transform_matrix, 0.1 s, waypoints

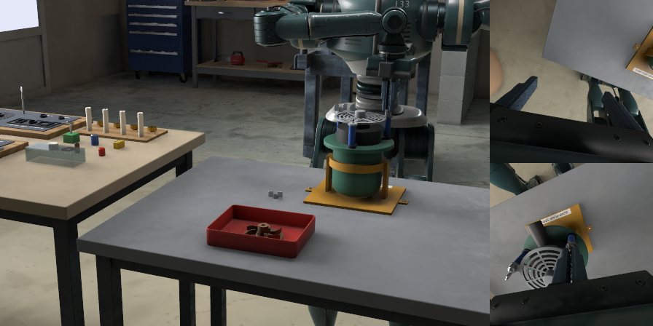R 362 51 235, 0 0 -100, 27 96 0, 4. L 299 373 310, 0 0 -100, 0 -100 0, 110. Base. Camera 2080 114 599, -93 -23 -29, -24 97 0
right matrix: -0.962 0.273 0.003 0.362 0.273 0.962 -0.004 0.051 -0.004 -0.003 -1.000 0.235; gripper: 0.004
left matrix: 1.000 0.002 0.002 0.299 0.002 -1.000 0.001 0.373 0.002 -0.001 -1.000 0.310; gripper: 0.110
base: 0.000 0.000 0.000

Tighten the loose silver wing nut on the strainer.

right matrix: -0.960 0.279 0.005 0.362 0.279 0.960 -0.006 0.051 -0.006 -0.004 -1.000 0.235; gripper: 0.000
